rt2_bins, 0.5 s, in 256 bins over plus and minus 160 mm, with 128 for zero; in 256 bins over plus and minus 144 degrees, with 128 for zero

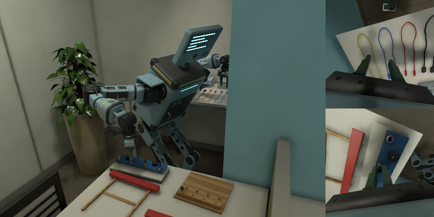R 228 -542 831, 0 0 -100, -79 62 0, 14. L 114 522 931, -1 1 -100, -99 13 1, 50. Base. Camera 1137 -1180 1547, -66 64 -38, 71 70 -5

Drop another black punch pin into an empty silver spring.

0 128 128 128 128 128 128 187 128 128 128 128 128 128 138 128 128 128
